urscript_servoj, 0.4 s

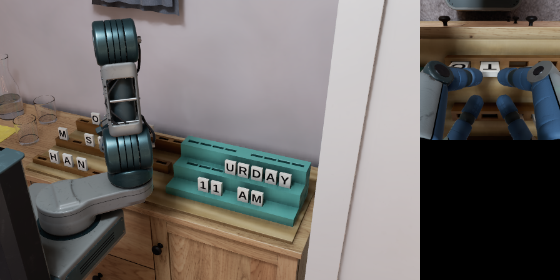R joints 42 -81 -5 139 0 46 -7, 374 42 124, 0 0 -100, 70 71 0, 33, tips 0 -26 157, 26 0 157, 0 26 158, -26 0 157. Torso joints 583. Base. Camera -654 -722 917, 78 36 -51, 42 -91 -1
servoj([0.7305, -1.4135, -0.0865, 2.4280, 0.0041, 0.7993, -0.1151])
rq_move(203)
set_thumb([0.000, -0.026, 0.157])
set_index([0.026, 0.000, 0.157])
set_middle([0.000, 0.026, 0.158])
set_ring([-0.026, 0.000, 0.157])
set_torso([0.583])
set_base([0.000, 0.000, 0.0000])

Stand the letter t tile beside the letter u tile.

servoj([0.8530, -1.5424, 0.1199, 2.3901, 0.0030, 0.6312, -0.1078])
rq_move(212)
set_thumb([0.000, -0.021, 0.157])
set_index([0.022, 0.000, 0.157])
set_middle([0.000, 0.021, 0.158])
set_ring([-0.021, 0.000, 0.157])
